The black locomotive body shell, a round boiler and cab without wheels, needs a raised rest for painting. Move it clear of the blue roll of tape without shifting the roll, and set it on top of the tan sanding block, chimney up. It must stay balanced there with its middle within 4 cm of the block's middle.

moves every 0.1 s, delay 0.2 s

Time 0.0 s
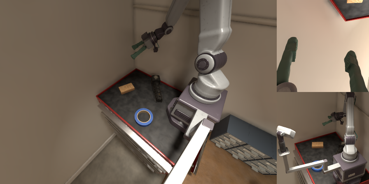C549 R491569391419559502500503400100

hold
R502502499502499498500
R505504496505498494500
R508508493509496489500
R511511490513494484500
R514514488515491481500
R516516486515489478500
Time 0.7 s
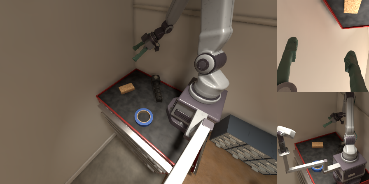C549 R495572389429570506508516402100

R516516486514487477500
R516516487513487479500
R515515489510488482500
R511510492507491486500
R507507495504494490500
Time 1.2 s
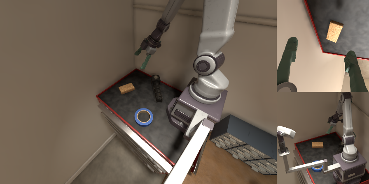C549 R503581382458590513539531413100

R506507495503495492500
R507507495503494492500
R507506495503494492500
R506506495503494492500
R507507495503494492500
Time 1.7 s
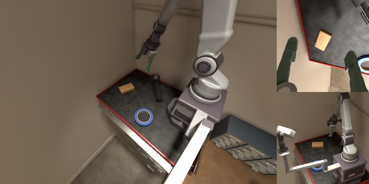C549 R507584379473595517555529422100

R508507495502494492500
R507507496502493491500
R507507496503493491500
R507507495503493492500
R510510493502490488500
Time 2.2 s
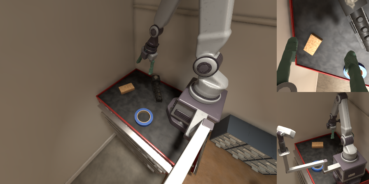C549 R511588376486597519569523431100

R516516490503484482500
R519520489503480479500
R520522489501478478500
R519524490499477479500
R519526491497477480500
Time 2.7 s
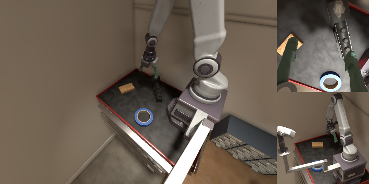C549 R519597371511597522590500456100

R518525494496478482500
R515523498496480486500
R510519500496484490500
R506514501496489494500
R503508501497493497500
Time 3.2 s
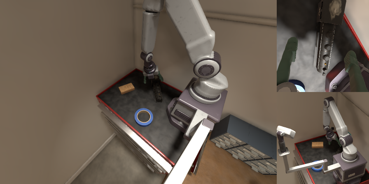C549 R528611369531592524595469497100

hold
R500501500
hold
hold
R504508503
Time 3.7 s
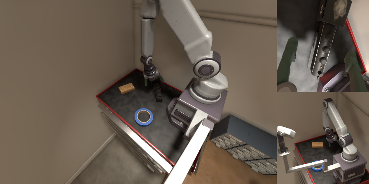C549 R529612369531592524595467501100

R507516505500499499500
R507518505
R506516504500499500484
R505513504
R505511504501500500468
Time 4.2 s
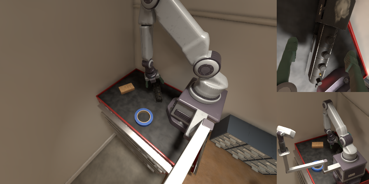C549 R532619371532592524594466502100

R504511503
R503511502
R503510503
R503509503
R503508502
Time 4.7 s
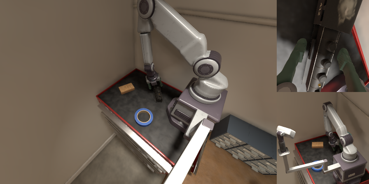C549 R534626373532591525594466502068

R503506502
hold
R500501501
R500501500
R500501500500500500460
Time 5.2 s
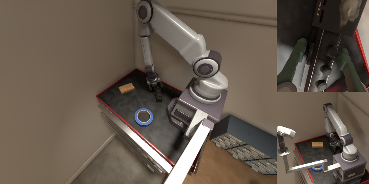C549 R535628374532591525594466502068

R500500500500500500460
R500500500500500500462
hold
hold
hold
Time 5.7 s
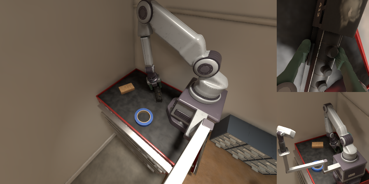C549 R535629374532592525594467502052

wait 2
R500495500
R500489500
R501479499
R501472499
R500473500
R500477500500500500500
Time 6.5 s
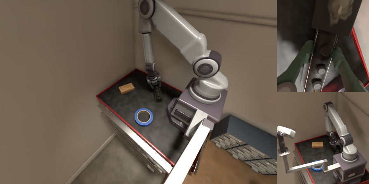C549 R535621373532592525594467502038

R500487499
R500499500
hold
hold
R500500500
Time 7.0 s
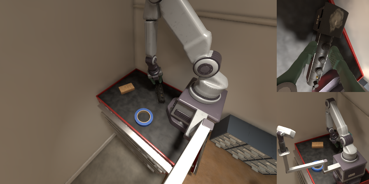C549 R535615373532592525594467502027

hold
R500500500500500500540
R500500500500500500540
R500500500500500500540
R500500500500500500527
hold
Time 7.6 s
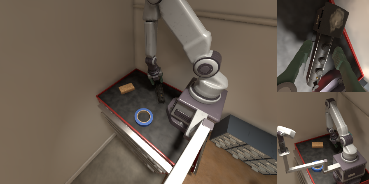C549 R535615373532592525594467502071

hold
R500502499499500500500
R501507496497502499500
R502510493495503498500
R503510492494502498500
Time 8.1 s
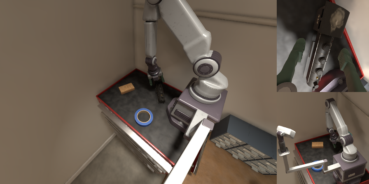C549 R535616373533592522594466502072

R503509494495502499500
R503510497
R504511498498501499500
R504512499
R504511501
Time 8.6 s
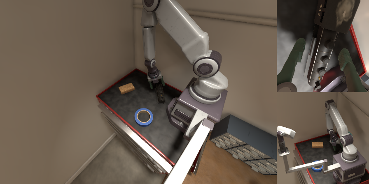C549 R537622370536592514593464501072

R504510501
R503509501
R503508501
R503506501
R501503501
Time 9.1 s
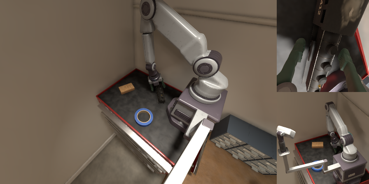C549 R539628370536592514593464501072

R500501501
hold
hold
R500500500500500500460
R500500500500500500460
R500500500500500500460
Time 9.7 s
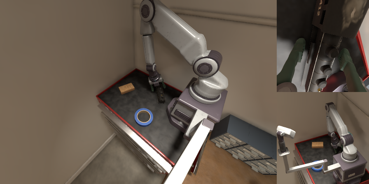C549 R539629371536592514593464501064

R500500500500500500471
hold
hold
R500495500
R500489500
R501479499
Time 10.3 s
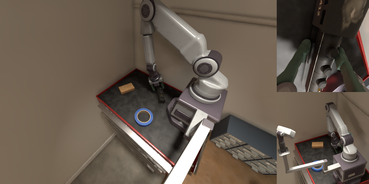C549 R539628371535593514593464501052

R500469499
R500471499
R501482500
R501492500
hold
